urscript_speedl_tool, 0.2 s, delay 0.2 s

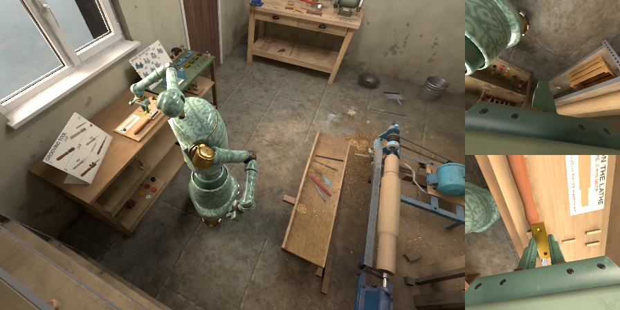R -691 1195 1347, 1 100 0, -90 1 43, 23. L -25 1311 523, -51 86 1, -4 -1 -100, 0. Base. Camera 2059, 0 80 60, 100 0 0

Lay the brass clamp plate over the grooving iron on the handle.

speedl(in_tool([-0.061, -0.019, 0.009, 0.00, 0.00, 0.00]), a=5) # right
rq_move(255) # right
speedl(in_tool([0.000, 0.000, 0.000, 0.00, 0.00, 0.00]), a=5) # left
rq_move(255) # left
set_base([0.000, 0.000, 0.00])
